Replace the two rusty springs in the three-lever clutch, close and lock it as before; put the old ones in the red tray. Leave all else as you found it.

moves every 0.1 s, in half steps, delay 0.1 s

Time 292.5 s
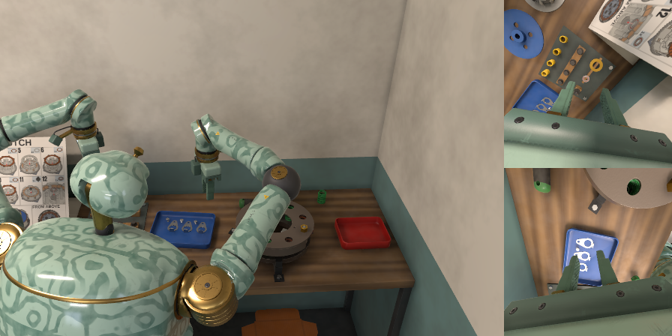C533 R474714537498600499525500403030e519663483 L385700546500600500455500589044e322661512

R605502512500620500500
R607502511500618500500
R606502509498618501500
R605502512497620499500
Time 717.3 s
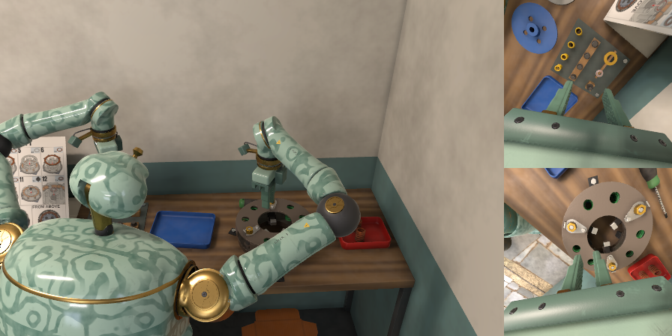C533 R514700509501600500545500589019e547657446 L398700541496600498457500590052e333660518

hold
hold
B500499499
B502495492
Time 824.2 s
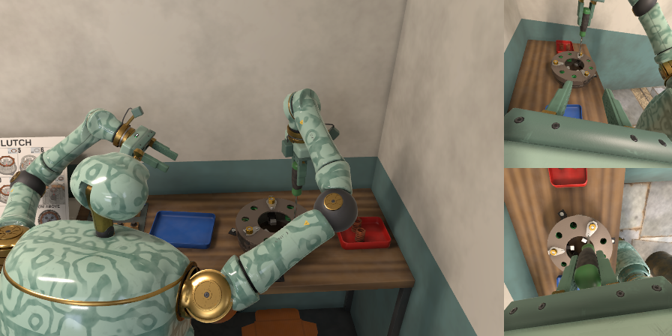C533 R534684513502600498515498401029e546656449 L448677524587542476474500404053e344698527

R500496500
R500492500500500500500
R498490501500446500500
R496494499503410501500
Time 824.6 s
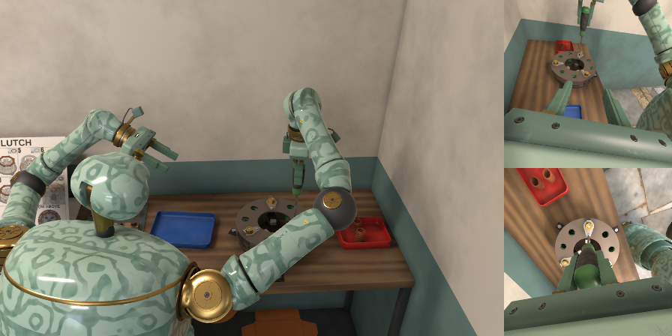C533 R534683513502600497488498401029e545656449 L448677525587542476474500404053e344698527

R497496499503394501500
R499500498500392500500
R497498499500392500500
R497498497500392500500
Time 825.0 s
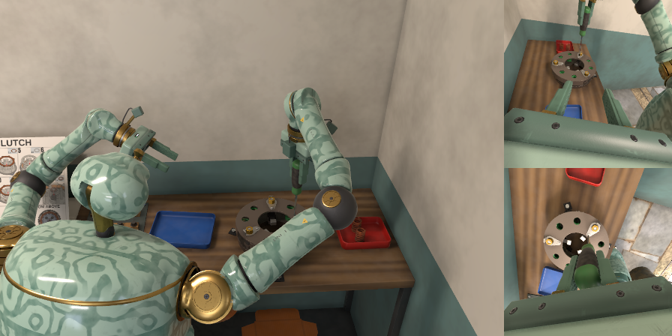C533 R534683513501600500560499420029e545654447 L448677524587542476474500404053e344698527

R499498496503392501500e504500492
R501498496503392501500
R501498496501392502500
R499498496500392500500
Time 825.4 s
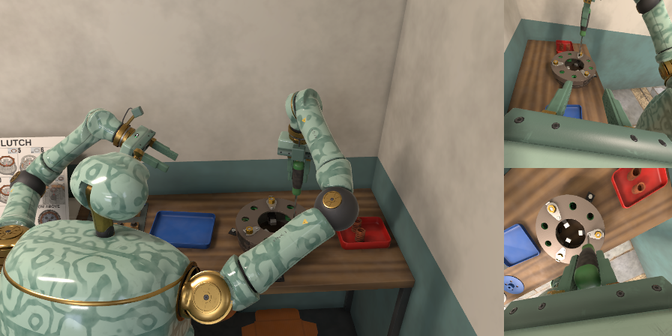C533 R533683513499600501599501485029e545653446 L448677524587542476474500404053e344698526

R499498498500392500500
R501498497500392500500
R501498497501392502500
R501498496503392501500
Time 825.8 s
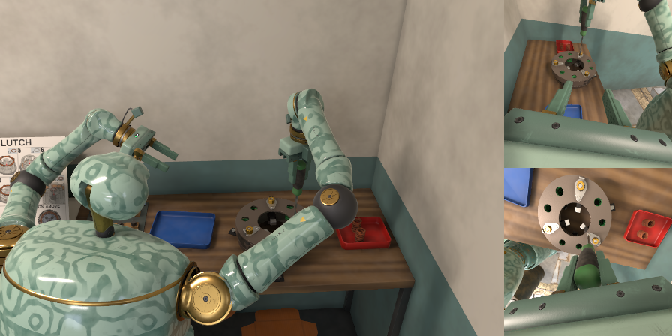C533 R534683513497600500581502559029e544651445 L448677524587542476474500404053e344698526

R501500497502392499500
R501500497500398500500
R500500500500434500500
R500502500
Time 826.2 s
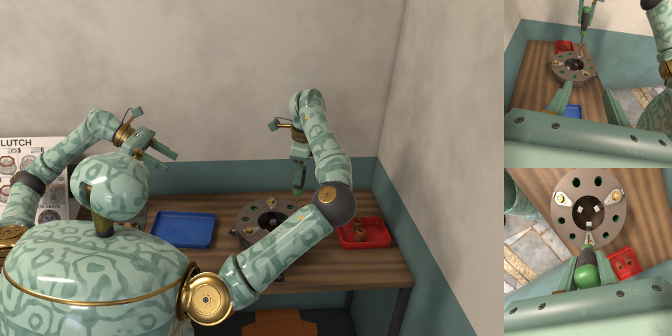C533 R534683512496600499520502598029e543649444 L448677524587542476474500404053e344698526

R501502502
R500502506500500500500
R501502508
R501502508
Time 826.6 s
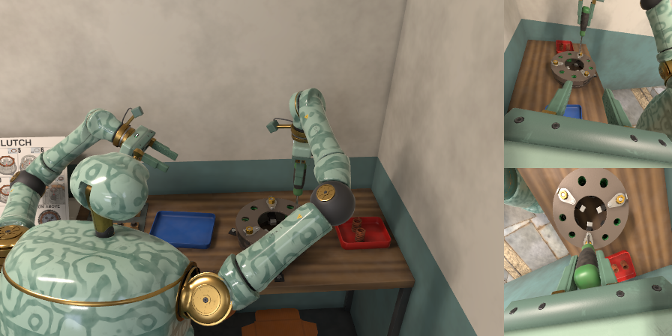C533 R534683513496600498515503599029e543649445 L448677524587542476474500404053e344698526

R500504500
R500506494
hold
hold
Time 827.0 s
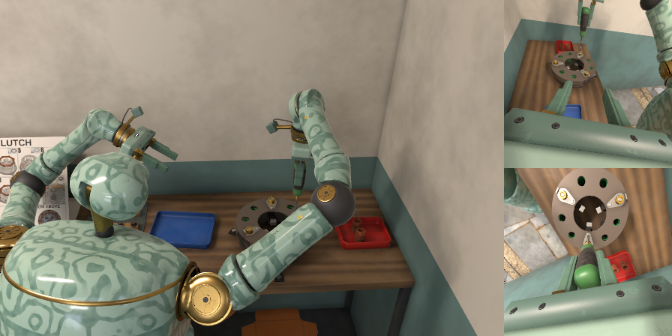C533 R534684513496600499515501599029e543649445 L448677524587542476474500404053e344698526

hold
R499502498500546500500
R501502497500590500500
R501502497501612502500
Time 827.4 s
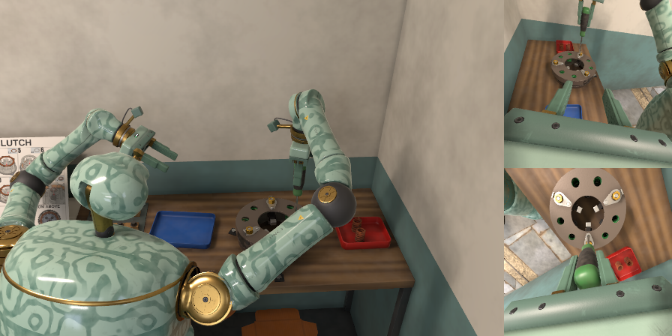C533 R534684513496600500544501590029e544650444 L448677524587542476474500404053e344698526

R499502498500614500500
R499502498500614500500
R499502498500614500500
R499502498500616500500
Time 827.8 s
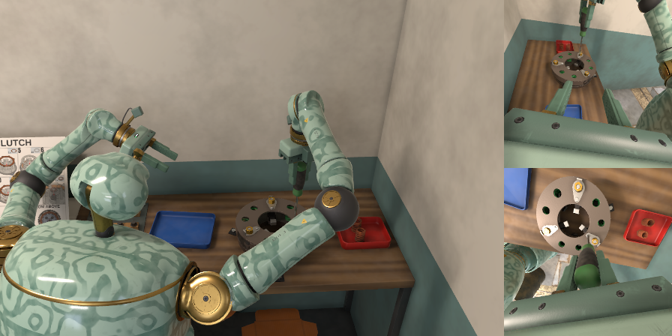C533 R534684513498600502592501540029e545652444 L448677524587542476474500404053e344698526

R500502500499616503500
R500502500499614503500
R499502498498614501500
R497502499500614500500
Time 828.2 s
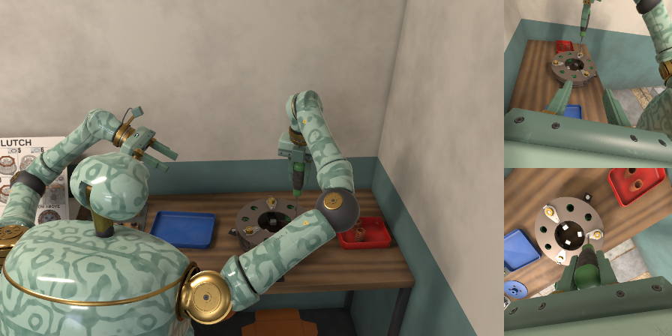C533 R534684513500600502592500460029e546653445 L448677524587542476474500404053e344698526

R499502498501614502500
R499502498501616502500
R500502500499616503500
R498502501499614503500
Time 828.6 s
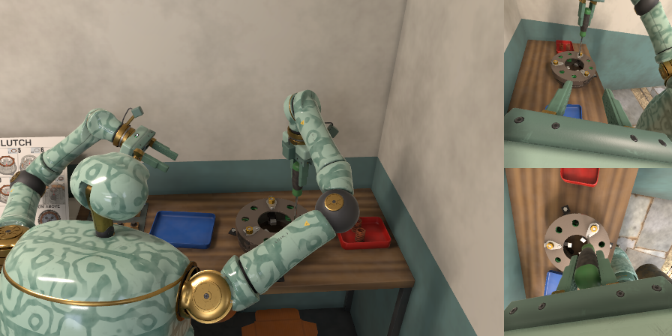C533 R534684513502600500534500406029e546655446 L448677524587542476474500404053e344698526

R497502499501604502500
R499496498
R499492498501500502500
R499490498501446502500
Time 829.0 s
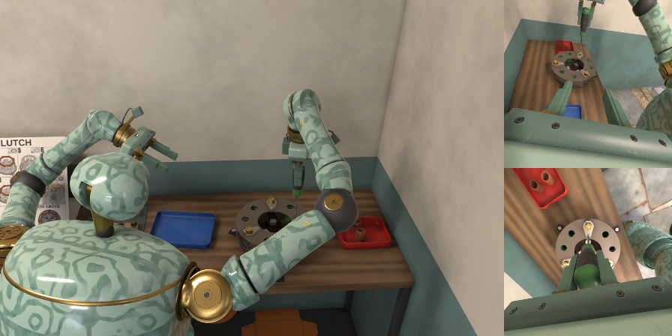C533 R534684513502600498481499402029e546656448 L448677524587542476474500404053e344698526

R499492496500412500500
R501498496500396500500
R501500497502392499500
R500498500502392499500
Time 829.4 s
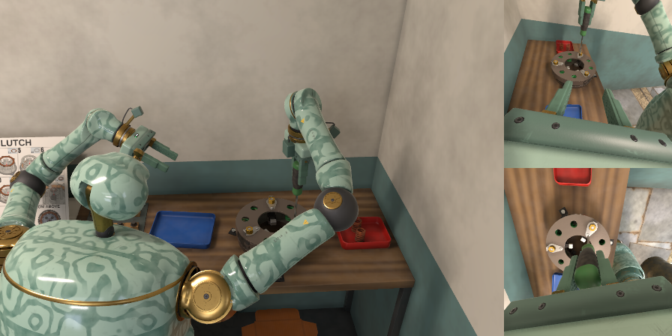C533 R534683513501600500542499409029e545654447 L448677524587542476474500404053e344698526

R500496500502392499500
R500498500500392500500
R500500500500392500500
R500498500500392500500
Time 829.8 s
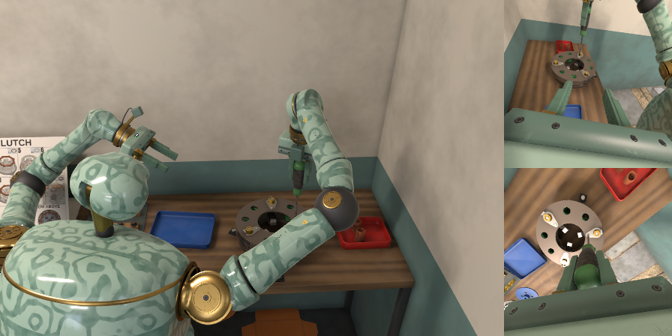C533 R534683513500600502594501466029e545653445 L448677524587542476474500404053e344698526

R500498500502392499500
R500498500502392499500
R500498500500392500500
R497498499500392500500
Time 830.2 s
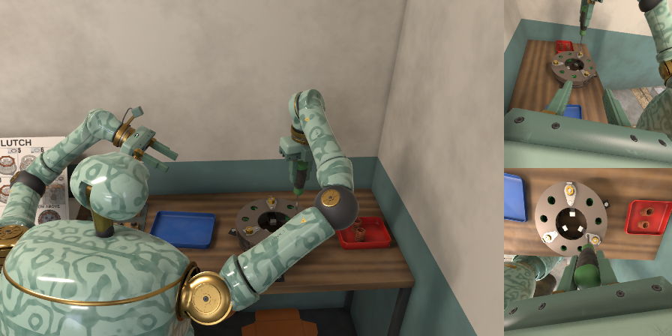C533 R535683513497600502586501551029e544650444 L448677524587542476474500404053e344698526

R497498499500390500500
R497500499500390500500
R498500501500398500500e497500503
R499502498500436500500
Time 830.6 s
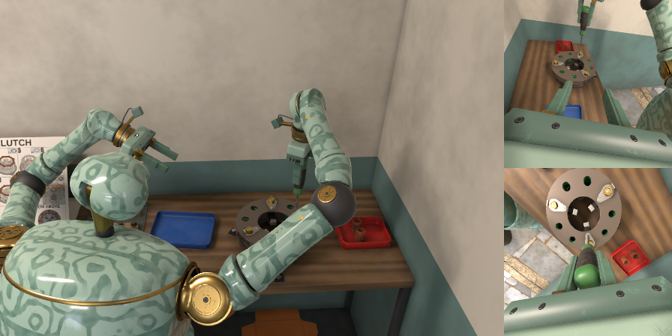C533 R534683513496600500534502594029e543649444 L448677524587542476474500404053e344698526

R499502496500476500500
R500500494
R499500492500500500500
R501500489
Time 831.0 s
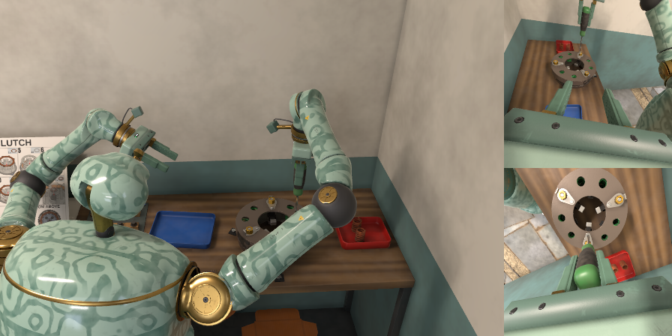C533 R534683513496600500516501599029e544650444 L448677524587542476474500404053e344698527

R499500492
R499502498
R499504503
R499504504
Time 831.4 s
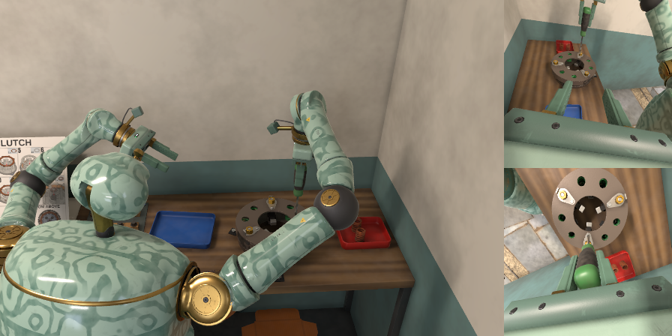C533 R534684512496600501516500599029e544650443 L448677524587542476474500404053e344698527

hold
hold
hold
R499502498500544500500
R499502498500590500500
